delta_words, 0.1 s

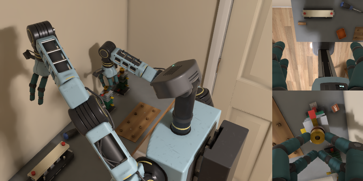R -101 1142 1403, 2 100 2, -67 0 74, 21, tips 19 -18 131, 19 19 131, -19 7 127, -19 -7 128. L -275 787 941, 0 100 0, 51 0 86, 112, tips 19 66 131, 19 -66 131, -19 -66 131, -19 66 131. Base. Camera 1302, 2 64 77, 100 -3 0

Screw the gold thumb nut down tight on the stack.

R right 5 near 9 cw 34 close 15t500507498i500488496m500498499r500503499 L right 1 B500500500
